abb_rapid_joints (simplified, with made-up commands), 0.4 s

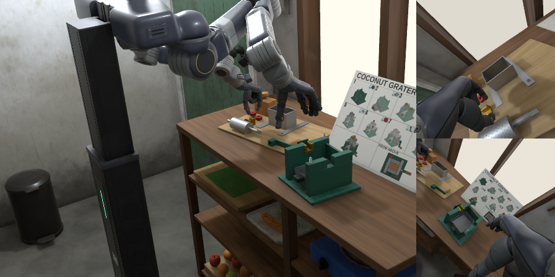R joints -12 106 92 134 -74 -103 -132, 304 -332 308, 0 0 -100, 98 21 0, 96, tips 15 -12 123, 21 106 124, 4 106 125, -13 107 122, -28 104 102. L joints 59 61 -106 92 26 -56 65, 530 242 96, 0 -1 -100, -99 -16 0, 19, tips 15 -23 124, 15 -71 126, 7 -44 74, -10 -40 66, -22 -39 60. Torso joints 699. Base. Camera -471 -1397 870, 40 82 -42, 87 -47 -10
T_ROB_R: MoveAbsJ [-12.4,106.1,91.7,133.9,-73.7,-103.2,-131.9], v10, fine, tool0;
T_ROB_R: g_MoveTo 96.0;
T_ROB_R: Set_thumb [15.0,-12.0,123.1];
T_ROB_R: Set_index [21.1,105.7,124.2];
T_ROB_R: Set_middle [3.9,106.3,125.3];
T_ROB_R: Set_ring [-12.5,106.7,121.6];
T_ROB_R: Set_little [-28.1,104.4,102.2];
T_ROB_L: MoveAbsJ [58.6,61.5,-106.0,92.2,26.5,-56.0,64.7], v10, fine, tool0;
T_ROB_L: g_MoveTo 19.1;
T_ROB_L: Set_thumb [15.3,-23.1,124.2];
T_ROB_L: Set_index [15.2,-70.8,125.7];
T_ROB_L: Set_middle [6.7,-43.6,74.5];
T_ROB_L: Set_ring [-10.1,-39.9,65.8];
T_ROB_L: Set_little [-21.6,-38.8,59.8];
Set_torso [699.4];
Set_base [0.0,0.0,0.0];

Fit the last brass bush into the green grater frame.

T_ROB_R: MoveAbsJ [-12.4,106.1,91.6,133.8,-73.7,-103.2,-131.9], v10, fine, tool0;
T_ROB_L: MoveAbsJ [62.5,62.6,-107.0,88.2,29.1,-50.6,61.0], v150, fine, tool0;
T_ROB_L: g_MoveTo 19.4;
T_ROB_L: Set_thumb [15.4,-22.8,124.3];
T_ROB_L: Set_index [15.1,-70.7,125.6];
T_ROB_L: Set_middle [6.6,-43.7,74.7];
T_ROB_L: Set_ring [-10.1,-39.6,65.2];
T_ROB_L: Set_little [-21.4,-38.7,59.8];
